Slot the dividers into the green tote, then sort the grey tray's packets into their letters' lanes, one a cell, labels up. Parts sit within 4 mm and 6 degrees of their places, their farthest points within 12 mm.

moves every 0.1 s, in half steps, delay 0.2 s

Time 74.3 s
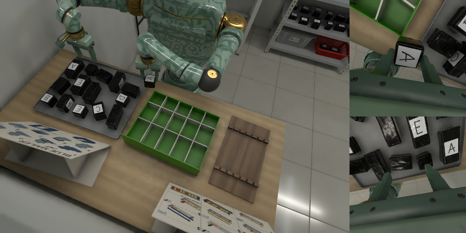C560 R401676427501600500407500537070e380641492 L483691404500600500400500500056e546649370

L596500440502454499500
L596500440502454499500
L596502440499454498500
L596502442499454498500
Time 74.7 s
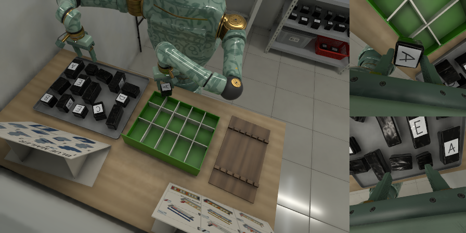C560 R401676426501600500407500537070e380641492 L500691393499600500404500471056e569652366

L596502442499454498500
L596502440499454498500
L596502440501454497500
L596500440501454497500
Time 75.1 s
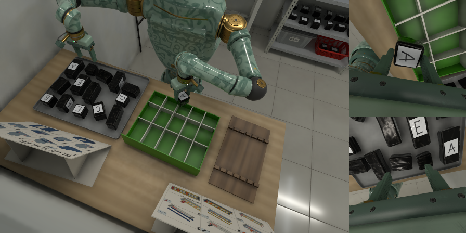C560 R401676426501600500407500537070e380641492 L520691380500600500419500442056e593652369

L594500441499454498500
L589502446499458498500
L578500451499462498500
L559500465499472498500
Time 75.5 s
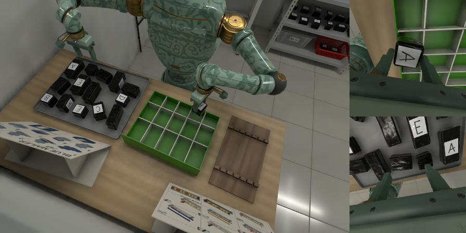C560 R401676426501600500407500537070e380641492 L539691368500600500442500418056e611651378

L536500478499482498500
L517500489
L505500497500498500500
hold
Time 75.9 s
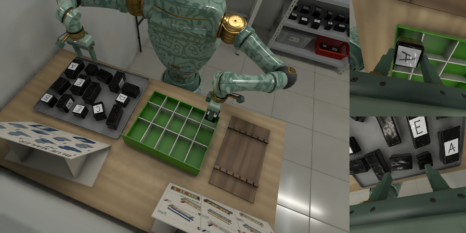C560 R401676426501600500407500537070e380641492 L550691361501600500458501409056e618650382

hold
hold
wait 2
L499498503
hold
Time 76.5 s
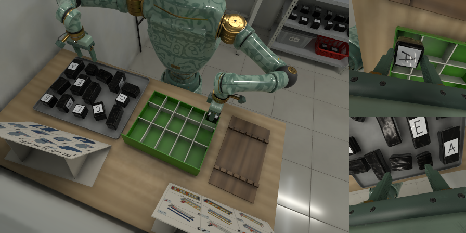C560 R401676426500600500407500537070e380641492 L550691361500600500458501409056e618651382

hold
L500498500
hold
L501504502
L501512502498500501500
L501526502
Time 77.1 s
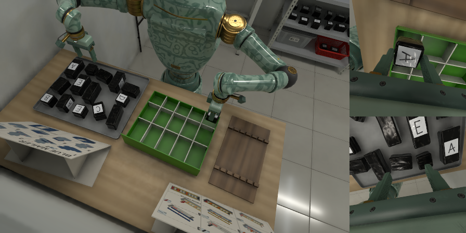C560 R401676426500600500407500537070e380641492 L550692361500600500458501409056e618651382

L501542502
L501550502
L501552502
L501544502
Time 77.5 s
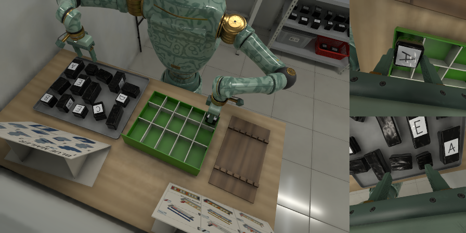C560 R401676426501600500407500537070e380641492 L550701361500600500458500409056e619654383

L501530502
L501516502500498500505
hold
hold
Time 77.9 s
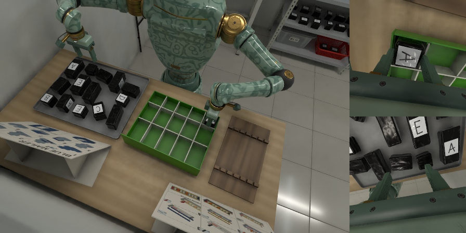C560 R401676426500600500407500537070e380641492 L550707361500600500458500409060e619657384

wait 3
R505502502500500500497 L500494500
R516508501 L500484500
R536518500500498500497 L498468501499502503500
R556530502498494501500 L494450501499504503500
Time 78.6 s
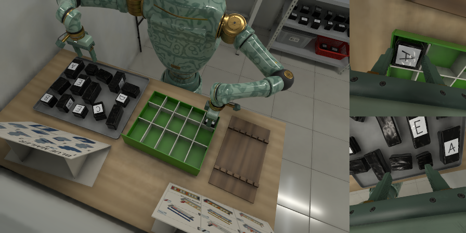C560 R402677427500600500407500537067e380641491 L550706361500600500459500409061e619657384

R574540502500492500497 L473438504502516508500
R587546500499492498500 L439438507504536518500
R589548499499494498500e501518457 L413442509503550525507
R583546502499494498500 L403448511503556530500
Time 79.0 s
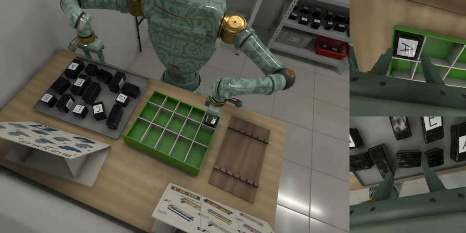C560 R414684427500600500406500533061e380645486 L546695362495600500451498413061e616654381

R568536503499494498500 L401446512500558531500
R546524502 L401448512498556532500
R525512501 L401446512496556533500
L401446512492554535500
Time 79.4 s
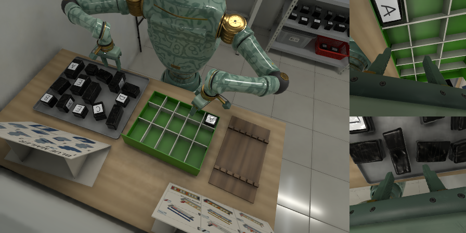C560 R430693427500600500404500529061e381649477 L526684364476597507422485439068e605654374

L403446511489554537500
L403446511487552537500
L401444512485550538500
L401444512483548539500
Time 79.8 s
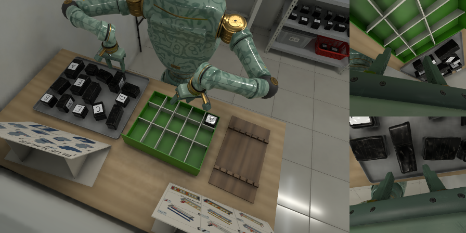C560 R432694427500600500404500529061e381649476 L505673366458589515411462476068e592654369

L407448509482546540500
L416452510483542537500
L433460508485532529500e449510496
L454472507490520520500
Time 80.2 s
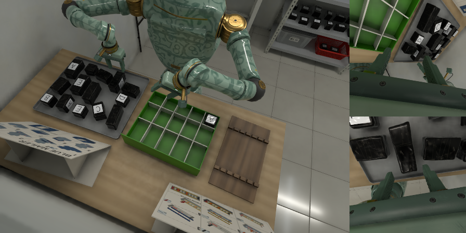C560 R432694427500600500404500529061e381649476 L485661369441577523423438512068e579655367

L475486503493512512500
L492494502
hold
hold
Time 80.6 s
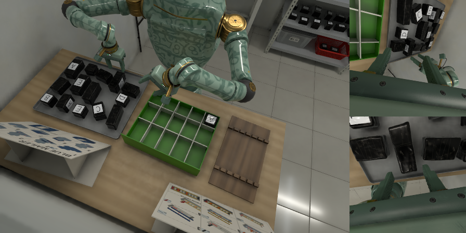C560 R432693427500600500404500529061e381649476 L477656370435571526434430527068e573655366

hold
hold
R497500488500500500497
R492500475
R486500453501498502497
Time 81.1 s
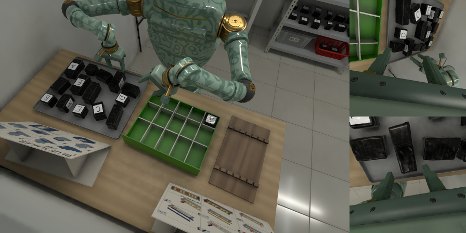C560 R431694426500600500404500529060e381649476 L477656370435571526434430527068e574655366

R484500439501498502497
R485498447
R490498465
R494498483
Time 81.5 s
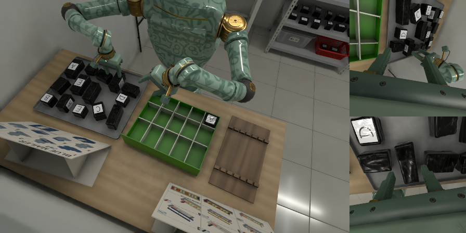C560 R428694414500600501404500529055e383649469 L477657369435571526434430526068e574655367

hold
hold
hold
hold
hold
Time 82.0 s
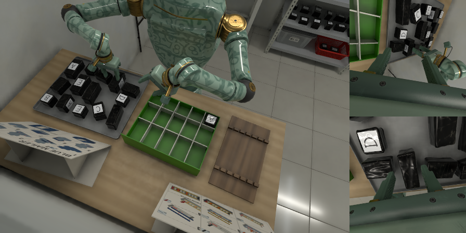C560 R428694413500600501404500529055e383649467 L477656369435571526434430526068e574655367

R501498502
hold
R501498502
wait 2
R501508502500502500505
R501518502
R501536502
R501550502499502498500
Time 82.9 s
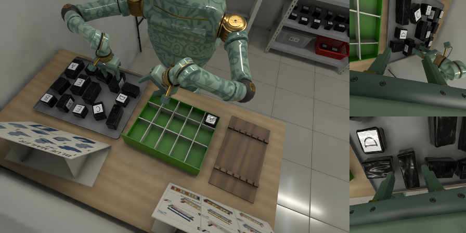C560 R428695413500600501404500529060e383650468 L477656369435571526434430526068e574655367

R501552502
R501546502
R501536502
R501524502498500501497
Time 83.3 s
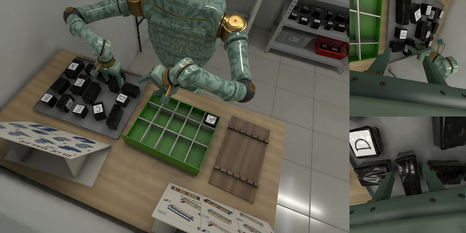C560 R428704413501600500405501530060e383655469 L477656369435571526434430526068e574655367

R501512502
R501502502500500500497
R500498500500500500497
R500498500500500500497
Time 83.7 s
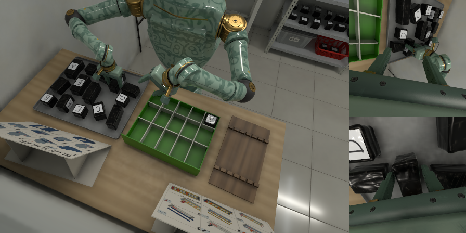C560 R428709413500600500405500530056e383657469 L477656369435571526434430527068e574655367

R500498500500500500497
R501498502500500500497
R501500502500500500497
R501500502500500500497
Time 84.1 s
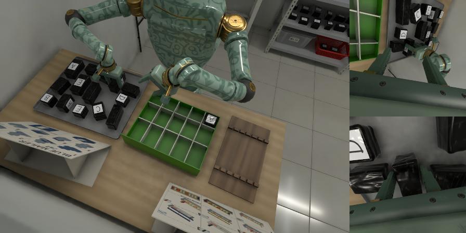C560 R428709413500600500405500530050e383657469 L477656369435571526434430526068e574655367

R500500500500500500497
R500498500500500500497
hold
R501498502500500500497
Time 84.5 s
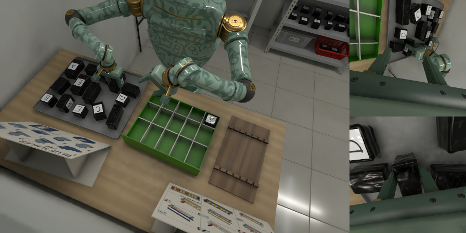C560 R428709413501600500405500530046e383657469 L477656369435571526434430526068e574655367

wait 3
R500496500 L499500503
R500486500 L495504503
R500472500 L491508504
R501448502 L486516507
R504426498 L481522511
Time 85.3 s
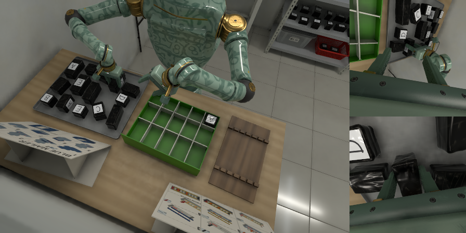C560 R427707413500600500405500530046e383655469 L476657370435571526434430527068e573656367

R516416479496502491500 L481520511
R532422456492502479500 L487514506
R548438434489504468500 L495506503
R558452418485504460500
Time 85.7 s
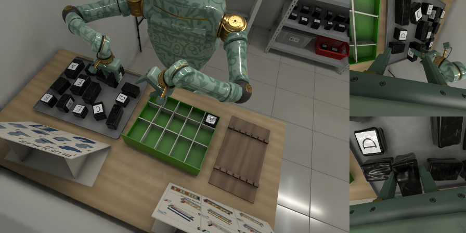C560 R431691409507600497405508531046e384650465 L472661371435571526434430527068e570658367

R565458413485504456500
R565458413485504454500
R565458413484504457500
R561458415484504457500
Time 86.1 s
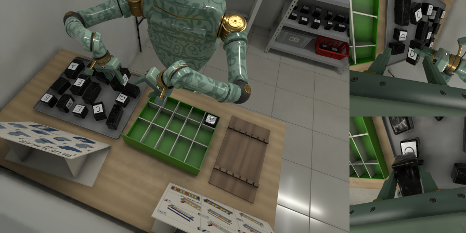C560 R442682393533594488412535531046e388655455 L472662371435571526434430526068e570658367

R557460419484504459500
R550464429487504464500
R537474449491504473500
R525484468494502483500
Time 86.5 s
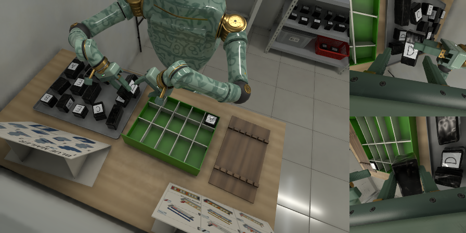C560 R454674376558578478427562528046e395662446 L472662371435571526434430526068e570658367

R511492486
hold
R501498502499502498500
hold
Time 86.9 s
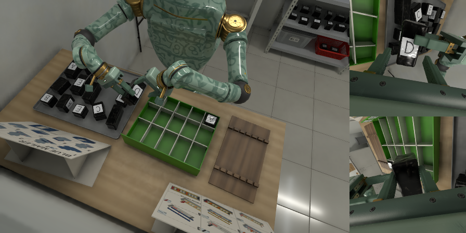C560 R458671369565571474434570527046e398663443 L472662371435571526434430526068e570658367

hold
L494504505
L486512509
L475522512
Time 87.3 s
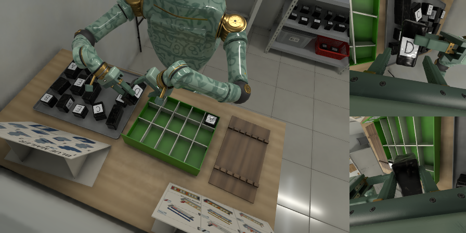C560 R458671369566571474435571527046e398664443 L472662372435571526434430526068e570659367

L469526515
L475524512
L485516510500500500497
L494508505
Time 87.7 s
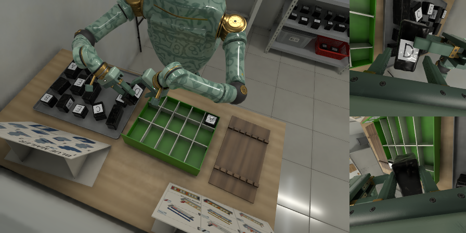C560 R458671369566571474435571527046e398664443 L466667374435571526434430526068e566661368

L497502504500500500497
hold
L500498500500500500497
hold
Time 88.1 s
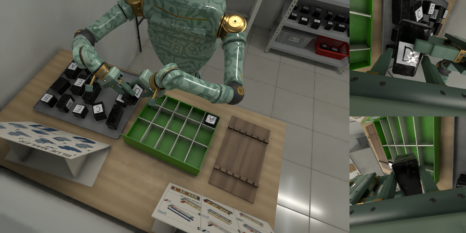C560 R458671369566571474435571527046e398664443 L465668375435571526434430526062e565662368

L501498502500500500497
hold
L501500502500500500497
hold
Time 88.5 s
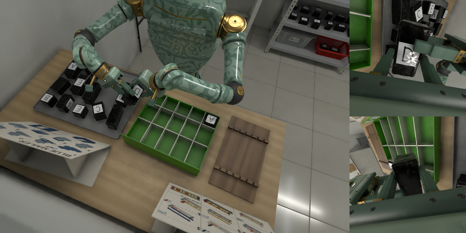C560 R458671369566571474435571527046e398664443 L465668375435571526434430526056e565662368

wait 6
R500498500500500500516
hold
L501498502
hold
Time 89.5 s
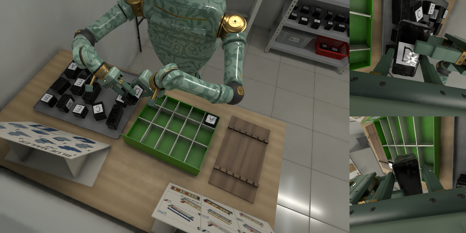C560 R458671369566571474435571527062e398664443 L465668375435571527434430526056e565662368

R499498503 L503498501
R494492505 L510506497
R486482507 L518518491499500498500
R469466513499498503500 L527532474494500487500
R455462517501498506500 L535544452488502475500
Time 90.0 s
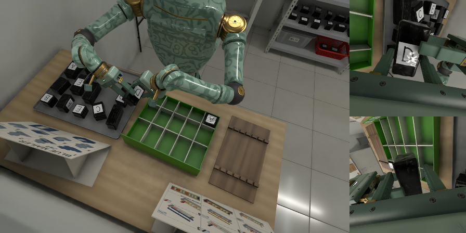C560 R456668370566571474435571527062e397663444 L467671373436572526433431527056e567663368

R454498515506496522500 L533548435482504462500
R460544508511494541497 L532548424479504452500
R466568503514492551500 L533546417477504447500
R468572502514490551500 L534542419477502447500
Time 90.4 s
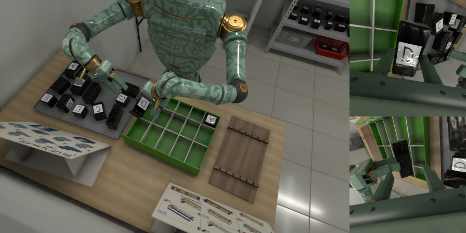C560 R447669373555581479424559527059e394655445 L473681361456588519419453535056e565653366

R468574502515490550500 L531538425478502451500
R466572503515490550500 L528532433479502457500
R470562503514490547500 L520522450484502468500
R475552503513492540500 L514512469490502478500
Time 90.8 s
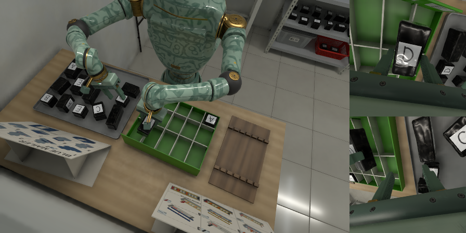C560 R440687373519598493405520525059e397648440 L480690344494600503409493541056e553641367

R481536502510496531500 L506504486
R487522502507498519500
R496510502502498508500
R501502502
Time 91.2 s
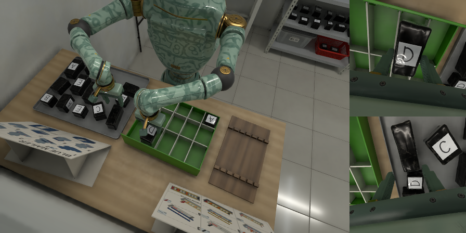C560 R436694373501600500403500523059e401645435 L482692341500600500409500542056e548639369

hold
R501498502500500500500
R501500502 L500500500
R500506500 L499506498
R500516500 L496516495498500501500
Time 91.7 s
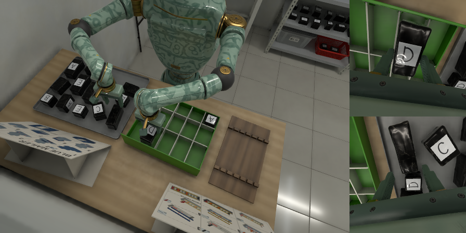C560 R436694373500600500403500522059e401645435 L481692341500600500409500542056e548639369

R498534501500498500500 L496532495
R499546503500496500500 L498546496
R499550503 L499552498
R498546501e504534503 L501550502
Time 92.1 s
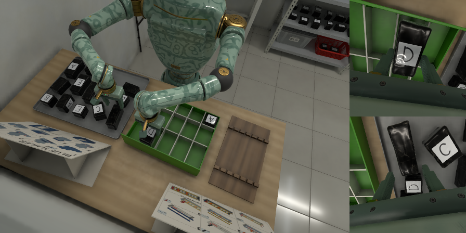C560 R436700373500600500402500522059e401649435 L481697340500600500409500542056e547643369

R500536500 L501536502
R501522502500500500497 L501520502498500501505
R501510502 L501508502
R501502502500500500497 L503502501
